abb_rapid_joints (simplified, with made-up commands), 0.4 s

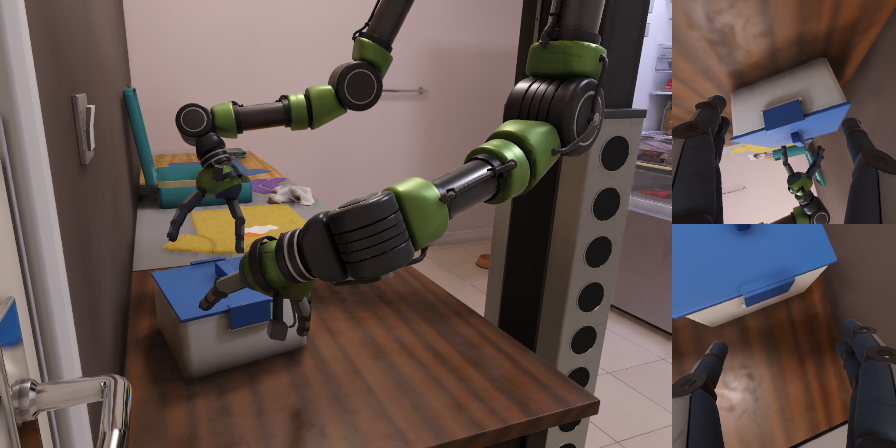R joints 5 19 64 24 -109 -9, 576 -158 126, 30 44 -85, 95 -13 27, 113, tips 0 -67 148, 12 65 150, -12 62 151. L joints 19 2 76 70 -58 132, 533 190 127, 12 -66 -74, 95 -14 28, 116, tips 0 69 148, 12 -65 151, -12 -64 151. Torso joints 793. Base. Camera 627 792 425, -31 -91 -28, -95 32 1
T_ROB_R: MoveAbsJ [5.3,19.5,63.7,24.1,-108.6,-8.7], v10, fine, tool0;
T_ROB_R: g_MoveTo 113.2;
T_ROB_R: Set_thumb [0.0,-67.0,148.2];
T_ROB_R: Set_index [11.5,64.8,149.8];
T_ROB_R: Set_middle [-11.5,61.8,151.1];
T_ROB_L: MoveAbsJ [19.4,2.1,76.1,70.2,-57.5,131.7], v10, fine, tool0;
T_ROB_L: g_MoveTo 116.2;
T_ROB_L: Set_thumb [0.0,68.6,147.7];
T_ROB_L: Set_index [11.5,-65.1,151.0];
T_ROB_L: Set_middle [-11.5,-64.3,151.5];
Set_torso [792.6];
Set_base [0.0,0.0,0.0];

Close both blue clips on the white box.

T_ROB_R: MoveAbsJ [7.3,16.7,70.8,24.6,-109.7,-8.7], v80, fine, tool0;
T_ROB_R: g_MoveTo 126.1;
T_ROB_R: Set_thumb [0.0,-74.9,145.3];
T_ROB_R: Set_index [11.5,74.0,146.6];
T_ROB_R: Set_middle [-11.5,74.1,146.6];
T_ROB_L: MoveAbsJ [21.7,1.9,79.5,68.3,-60.9,134.5], v80, fine, tool0;
T_ROB_L: g_MoveTo 126.1;
T_ROB_L: Set_thumb [0.0,76.3,145.4];
T_ROB_L: Set_index [11.5,-75.5,146.6];
T_ROB_L: Set_middle [-11.5,-75.2,146.7];
Set_base [-0.1,0.1,0.0];
